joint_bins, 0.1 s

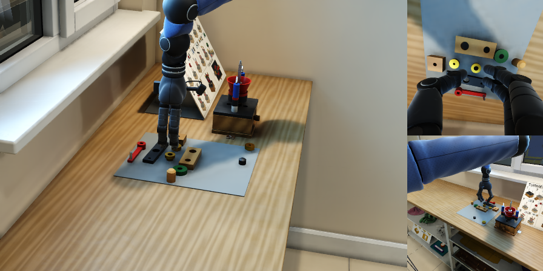R joints 97 13 -112 80 -70 10 54, 852 21 70, 0 1 -100, -24 97 1, 33, tips 0 -29 177, 15 27 178, -15 27 178. Torso joints 642. Base. Camera 261 1483 814, 29 -86 -42, -94 -35 6

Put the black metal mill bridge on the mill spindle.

127 128 128 128 128 128 128 55 128 128 128 128 128 128 128 128 128 128 128 128 128
